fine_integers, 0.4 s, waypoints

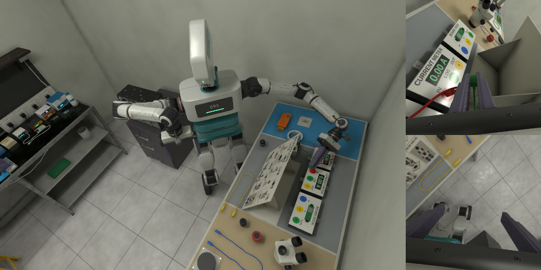R 394 -197 378, 0 0 -100, 0 -100 0, 128. L 465 438 125, 47 -73 -48, -20 -63 75, 15. Base. Camera 1062 -59 1229, -67 -3 -74, 15 97 -18
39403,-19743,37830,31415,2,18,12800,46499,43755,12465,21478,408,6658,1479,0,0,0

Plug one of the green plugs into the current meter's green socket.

39392,-19744,37834,31417,4,0,12800,48678,43327,11295,22955,4197,2166,0,0,4,3
